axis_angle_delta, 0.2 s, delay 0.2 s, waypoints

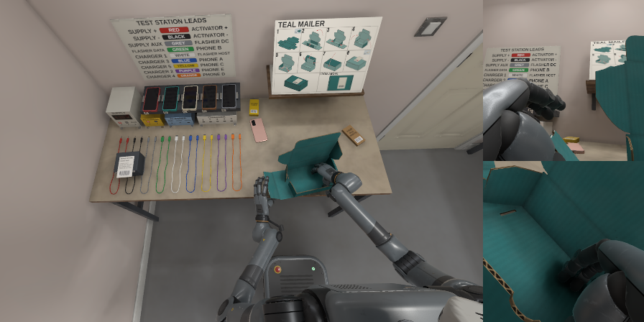R 571 -63 839, 1 0 -100, 91 42 1, 67, tips 17 5 124, 27 88 125, 6 88 124, -16 88 121. L 517 192 883, 82 -44 -35, -55 -45 -71, 96, tips 17 13 122, 29 -106 123, 6 -107 125, -18 -107 121. Base. Camera 191 300 1940, 41 2 -91, -2 -100 -3

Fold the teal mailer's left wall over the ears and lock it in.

right position: -0.1 -0.1 -0.7; rotation: 0.54 -0.79 -0.30 0.6; gripper: 6.4; thumb: 0.2 0.3 0.1; index: 0.0 0.0 0.0; middle: 0.0 0.0 0.0; ring: 0.0 0.0 0.0
left position: 0.6 -2.5 1.5; rotation: -0.56 0.83 -0.03 0.6; thumb: 0.0 0.0 0.0; index: 0.0 0.0 0.0; middle: 0.0 0.0 0.0; ring: 0.0 0.0 0.0
base: 0.0 0.0 -0.1
